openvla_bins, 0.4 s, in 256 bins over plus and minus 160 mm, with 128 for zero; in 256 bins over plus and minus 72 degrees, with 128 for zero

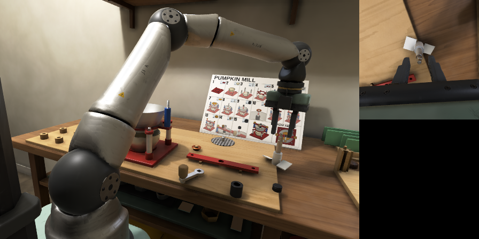R 314 38 627, -4 97 25, 79 19 -58, 35. Base. Camera 1117, 5 -96 -26

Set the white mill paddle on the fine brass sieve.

126 154 135 128 128 128 82 128 128 128
